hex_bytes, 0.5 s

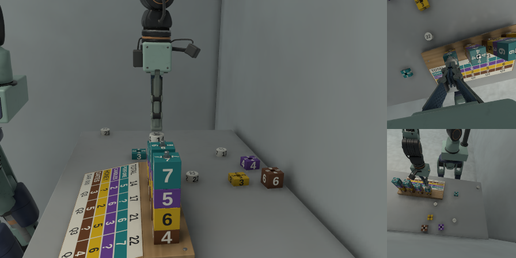R -78 212 793, 1 100 1, 15 0 -99, 0. Base. Camera 1197, 1 27 96, 100 -4 0

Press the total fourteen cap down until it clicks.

7FD802896800800800FFB800800800
